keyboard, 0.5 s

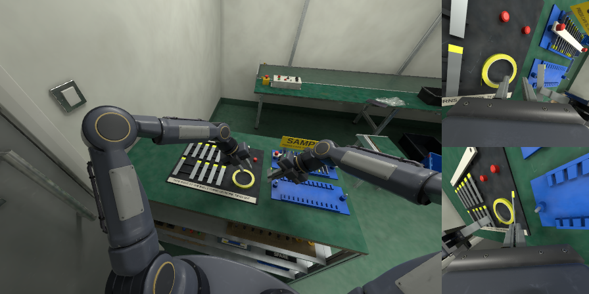R 204 541 383, -57 80 18, 68 58 -44, 2. L 105 547 433, 52 85 -3, 85 -52 -2, 27. Base. Camera 636, 0 70 71, 100 0 0

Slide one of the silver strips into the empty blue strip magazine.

R> d134 f10 s37 i5 q5 l21 x2 L> a83 f25 w14 i20 e7 j23
